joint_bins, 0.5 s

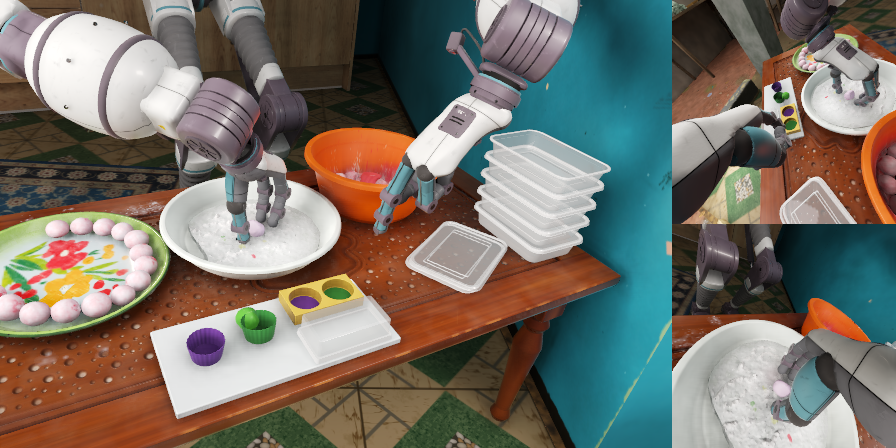R joints 71 40 -59 90 88 -78 -89, 592 -144 28, 0 0 -100, -55 84 0, 47, tips 21 25 153, 34 92 155, 9 92 155. L joints 98 27 -76 74 84 -64 -34, 796 38 138, -14 18 -97, -23 95 21, 0, tips 44 -96 117, 41 -136 149, 7 -50 81. Torso joints 266. Camera 1280 -424 504, -71 46 -53, 49 87 9

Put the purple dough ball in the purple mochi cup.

128 129 128 129 126 129 128 46 128 140 128 128 117 128 128 117 128 128 128 128 128 128 128 128 0 128 128 128 128 128 128 128 128 128 128
